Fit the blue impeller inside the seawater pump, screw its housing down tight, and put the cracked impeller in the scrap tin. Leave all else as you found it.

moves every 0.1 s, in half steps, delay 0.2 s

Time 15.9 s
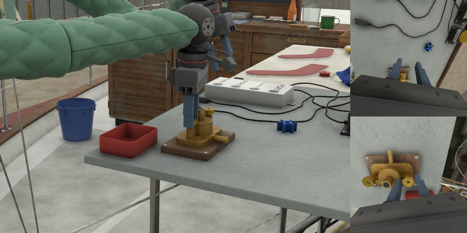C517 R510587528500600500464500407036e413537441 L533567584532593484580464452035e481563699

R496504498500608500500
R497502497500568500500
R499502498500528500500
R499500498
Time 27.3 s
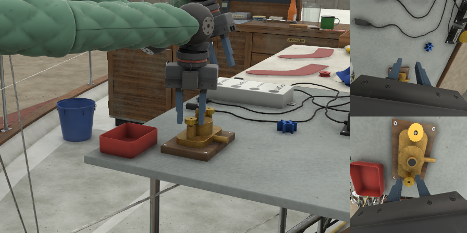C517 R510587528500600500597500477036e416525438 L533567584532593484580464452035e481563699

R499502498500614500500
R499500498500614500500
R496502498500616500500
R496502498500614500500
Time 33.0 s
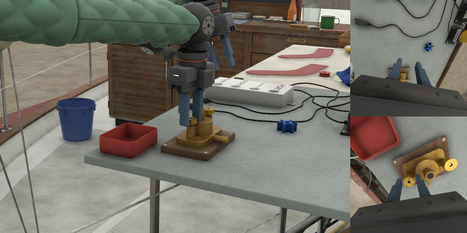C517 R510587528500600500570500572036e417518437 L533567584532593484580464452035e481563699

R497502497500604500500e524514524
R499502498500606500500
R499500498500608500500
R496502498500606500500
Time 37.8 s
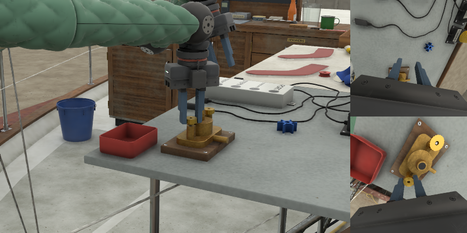C517 R510586528500600500591500541025e416521437 L533567584532593484580464452035e481563699

R497496497499392498500
R497496497499394498500
R497496497500394500500
R497496497500394500500e535472522
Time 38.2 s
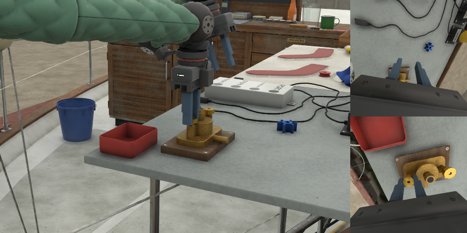C517 R510586528500600500535500594025e417517437 L533567584532593484580464452035e481563699

R499498498500394500500
R499500498500402500500
R499500498500436500500
R497502497500474500500
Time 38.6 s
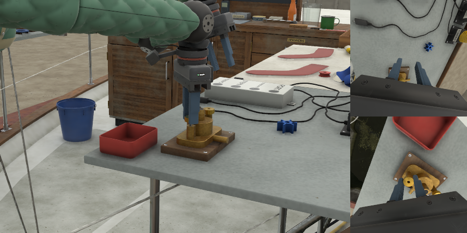C517 R510585528500600500461500592025e418512437 L533567584532593484580464452035e481563699

hold
hold
R497490500
R499480498
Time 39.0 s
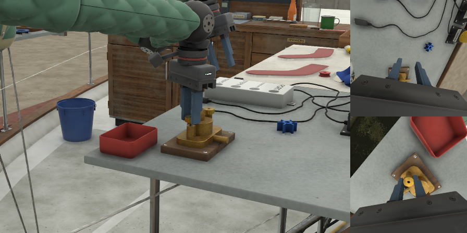C517 R510586528500600500443500582025e419511437 L533567584532593484580464452035e481563699

R502472496500504500500
R509474492500512500500
R535482480500536500500
R566492469500562500500
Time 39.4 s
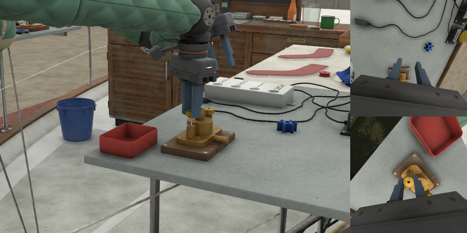C517 R510581527500600500445500584025e419509436 L533567584532593484580464452035e481563699

R589500475500582500500
R603504487499594498500
R606510505499598498500
R599516519500598497500
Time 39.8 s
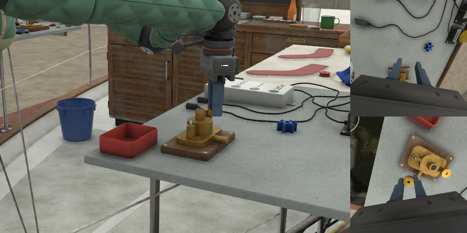C517 R525580522499600500490499600025e423509440 L533567584532593485580464452035e481563699

R582534524500600497500
R558554518499598498500
R532574509499592498500
R508580501500578497500
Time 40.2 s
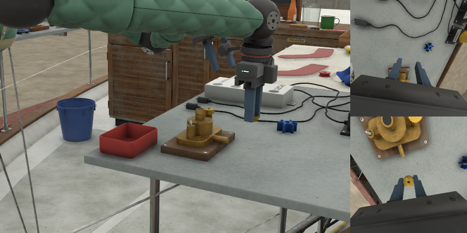C517 R545585526499600500558500581025e436514453 L534567584532593484580464452035e481563699

R496568498500554497500 L495498497
R494544500502530499500
R497528500500514500500
R497524500
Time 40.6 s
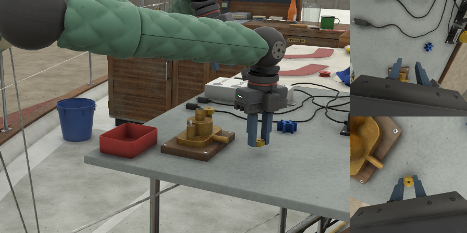C517 R548599527500600500589500545025e438523459 L533567584532593484580464452035e481563699

R499516498
hold
hold
hold
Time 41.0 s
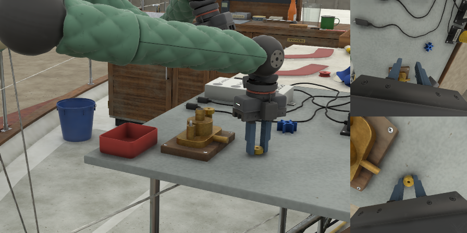C517 R548603527500600500591500541025e438525461 L533567584532593484580464452035e481563699

R497500500500500500517
hold
hold
hold
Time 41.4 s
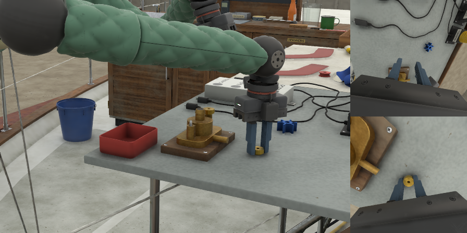C517 R548603527500600500591500541031e438525461 L533567584532593484580464452035e481563699

hold
hold
R499476498 L494506484508522501508
R497450497502502499500 L488510468520548501500
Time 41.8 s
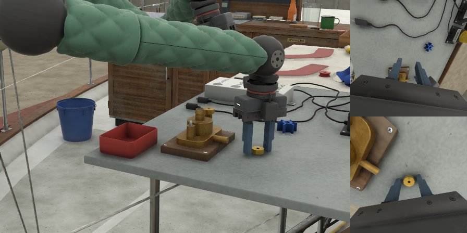C517 R548603527500600500591500541042e438525461 L533567584532593484580464452035e481563699

R487426488499516496500 L484512455525568502500e521468503
R471420473498534494500 L481514448530580503500e524466494
R452430457499558490500 L478514445530586503500e525464492
R434448443501578483500 L480514443528590505500e525462489
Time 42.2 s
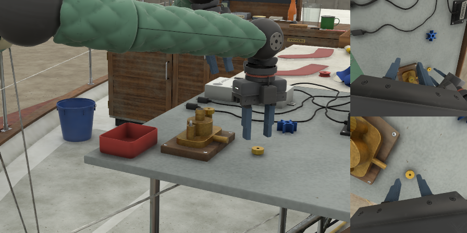C517 R546592525502600499594499534042e437521457 L531569578526596487556474422043e486558695

R428464436503586482500 L478514445524590506500e522466489
R428466436505588482500 L477514443522592507500e522468486
R430468439507588481500 L479514446521590508500e521470484
R434470441510588481500e449498460 L482516446518590511500e518472481
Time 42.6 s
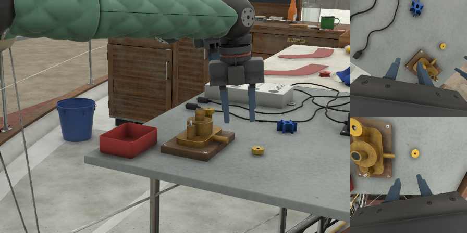C517 R533581514512599496597487480042e423517442 L527572566516598492496493400043e493551685

R435470438513588478500 L485516447515592511500e517472480
R435468438516586478500 L486516448511588512500e515472481
R432468440518582478500 L486512457509572511500e520454493
R433468442518580478500 L485510465505558509500e520452501
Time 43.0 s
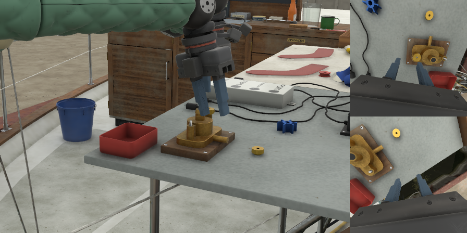C517 R519573501524597492563478426042e405517428 L523575555506600498436502423043e498545674

R444474451515566481500 L491504481501532504500
R457482463514552485500
R477490480509528492500 L500500500500502500500
R491500492503510497500
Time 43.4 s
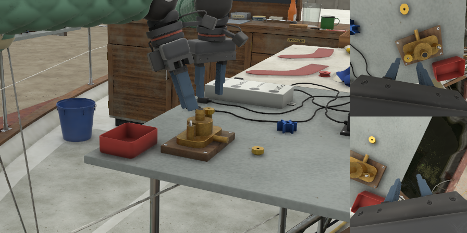C517 R507567490533594489514483402042e387518419 L521576549500600500414500450043e503537668

R500502497 L500502497
hold
hold
hold
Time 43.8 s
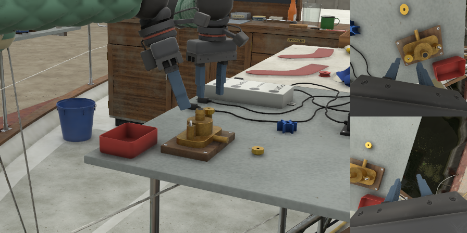C517 R505566489535593488505485401042e382519418 L522576549500600500413500450043e503537668

hold
hold
L497518500500518500492
L497534503500534500500
L495540504500532500500
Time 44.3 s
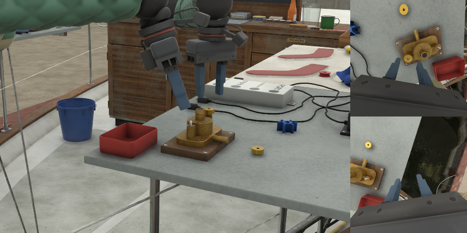C517 R505566489535593488505485401042e382518418 L522576549500600500413500450043e503537668

L496536501500520500500
L496532498
L497528500
L497518500
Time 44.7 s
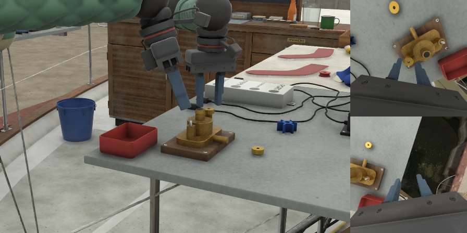C517 R505566489534593488505485401042e382519418 L521583550500600500405500468035e502538669

L499508498500500500464
hold
hold
hold
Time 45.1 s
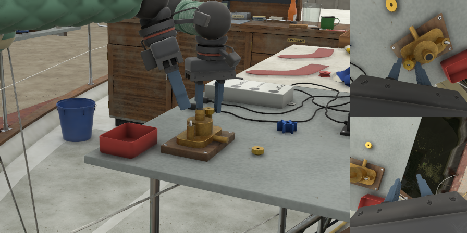C517 R505566489535593488505485401042e382518418 L521587550500600500405500469035e501539669

hold
hold
L496500498502454499500
L496500498502408499500e483532526
L496500498499388498500
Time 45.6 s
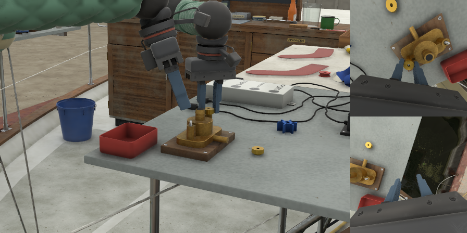C517 R505566489535593488505485401042e382518418 L521587550500600500405500469025e501539669

L496500498499386498500
L496500498500386500500e479538521
L496500498500384500500
L496500498500382500500e475544517
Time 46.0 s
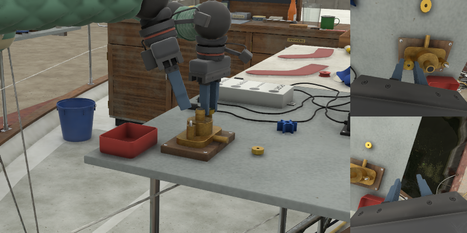C517 R505566489534593488505485401042e382518418 L521587550500600500449500414025e499546668

L496500498500384500500
L496500498500386500500e472546514
L496500498500386500500
L496500498500386500500e470550511
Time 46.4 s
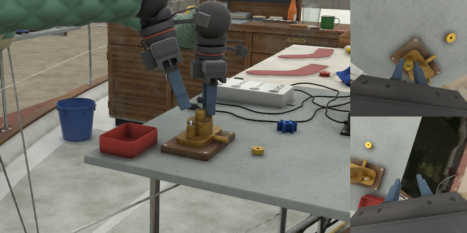C517 R505566489534593488505485401042e382518418 L521587550500600500530500404025e494554666

L497500497500386500500
L497500497500384500500e464552505
L497500497500386500500
L497500497500386500500e459554499
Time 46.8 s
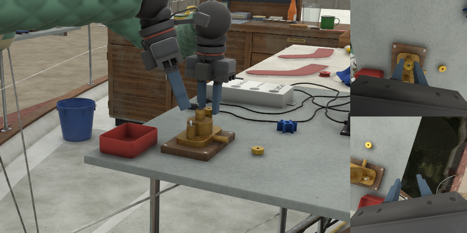C517 R505566489534593488505485401042e382519418 L521587550500600500590500457025e489564663

L497500497499384498500
L497500497499386498500
L497500497500386500500e469536501
L497500497500384500500e482520513
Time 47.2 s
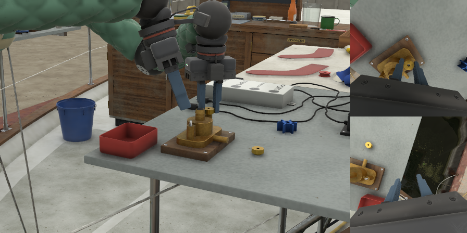C517 R505566489534593488505485401042e382518418 L521587550500600500593500538025e481574657

L497500497500386500500e493508522
L497500497500384500500e498504525
L499500498500386500500e498502525
L499500498502384499500e498502525
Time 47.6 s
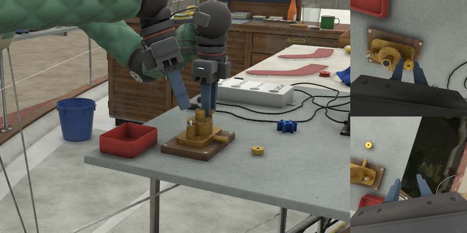C517 R505566489535593488505485401042e382518418 L521587550500600500535500594025e478579654

L499500498502384499500e498502525
L497500497502384499500e498502525
L497500497502386499500e498502525
L497500497500386500500e498502525
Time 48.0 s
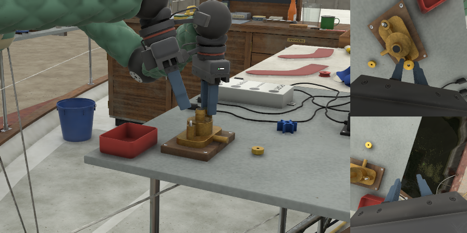C517 R505566489535593488505485401042e382518418 L521587550500600500455500589025e478579654

L496500498500392500511e500502527
L497500500500430500500
L496500498500474500500
hold
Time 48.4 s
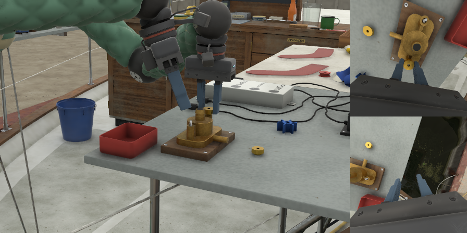C517 R505566489535593488505485401042e382519418 L521587550500600500404500529025e478579654

hold
hold
hold
hold
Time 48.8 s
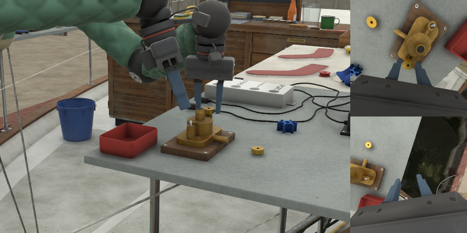C517 R505566489535593488505485401042e382519418 L521587550500600500402500518036e478579654

L499500498500544500500e537452560
L499500498500588500500
L503498503500608500500
L496504498500612500500
L499500498500614500500
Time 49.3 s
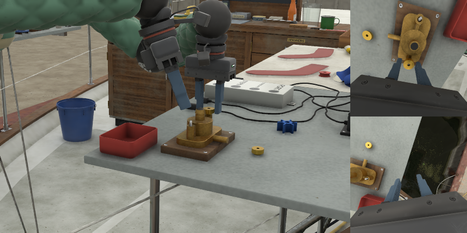C517 R505566489535593488505485401042e382518418 L521587550500600500416500554036e484571659

L499500498500612500500
L500500500500614500500
L497500500498614501500
L496500498500614503500
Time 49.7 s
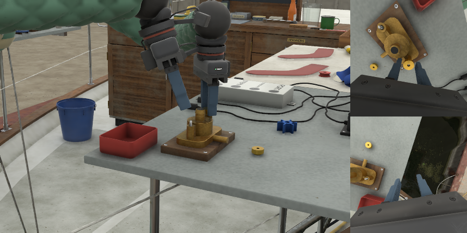C517 R505566489535593488505485401042e382518418 L521587550501600500483500599036e491560664

L499500498500614500500
L499500498500614500500e515464538
L499502498500612500500
L499500498500614500500
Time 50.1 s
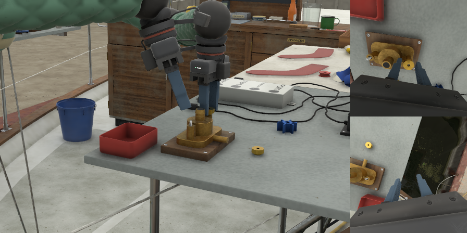C517 R505566489534593488505485401042e382518418 L521587550500600500561500579036e496550667

L499500498500614500500
L497500500501614502500
L497502497500612500500
L499502498500614500500
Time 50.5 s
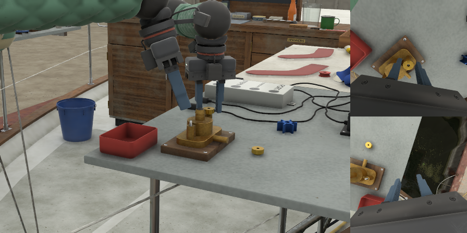C517 R505566489535593488505485401042e382518418 L521587550500600500600500509036e500543669

L499500498500616500500
L497500500501612502500
L497500500501612502500e505476533
L499500498500614500500
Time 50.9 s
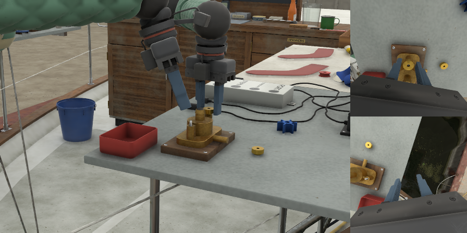C517 R505566489535593488505485401042e382518418 L521587550501600500574500432036e503535670

L499500498498616501500
L499500498501612502500
L499500498500610500500
L496502498500570500500
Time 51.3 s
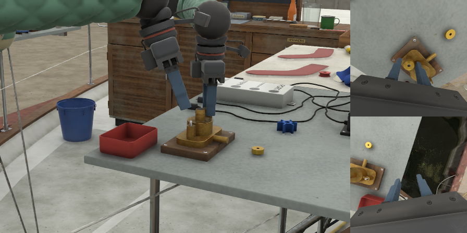C517 R505566489535593488505485401042e382519418 L522587550500600500500500400036e505530670

L497500500500530500500
L497502497
L499502498500500500483
hold
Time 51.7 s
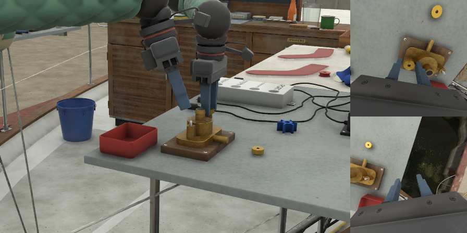C517 R505566489535593488505485401042e382519418 L521587550500600500459500409036e506526670

hold
hold
L499500498500494500500
L499500498500458500500
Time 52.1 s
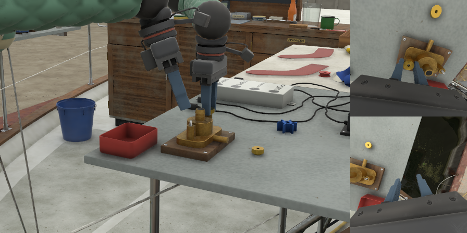C517 R505566489535593488505485401042e382519418 L521587550500600500459500409026e506526670

L499500498500416500490
L500500500500390500500
L500500500500384500500
L500500500500382500500
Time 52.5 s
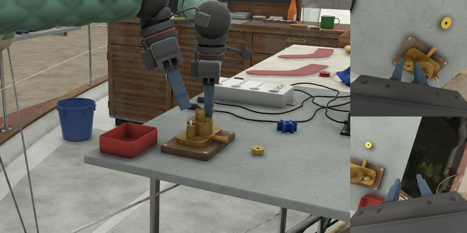C517 R505566489534593488505485401042e382519418 L521587550500600500497500400026e505528670

L500500500500384500500
L500500500500386500500e483536529
L499500498500386500500
L500500500500386500500
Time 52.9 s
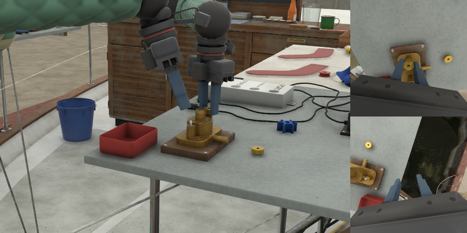C517 R505566489535593488505485401042e382519418 L521587550500600500573500432026e504534670

L499500498500386500500
L500500500500386500500
L500500500500384500500
L500500500500382500500
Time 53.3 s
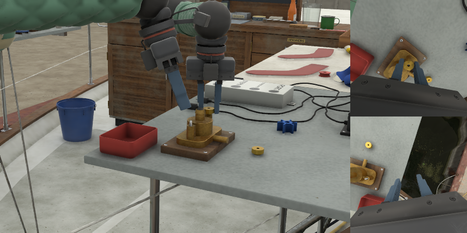C517 R505566489535593488505485401042e382518418 L521587550500600500600500507026e501541669

L499500498500384500500e477544520
L499500498500386500500
L499500498500384500500
L500500500500384500500
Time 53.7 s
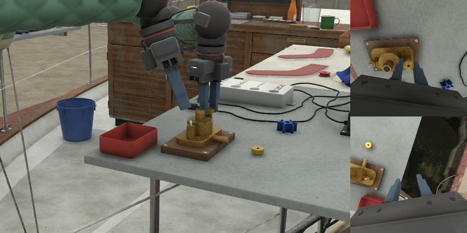C517 R505566489535593488505485401042e382518418 L521587550500600500561500579026e497549668

L500500500500388500500
L500500500500386500500e470548511
L500500500500384500500
L499500498500384500500
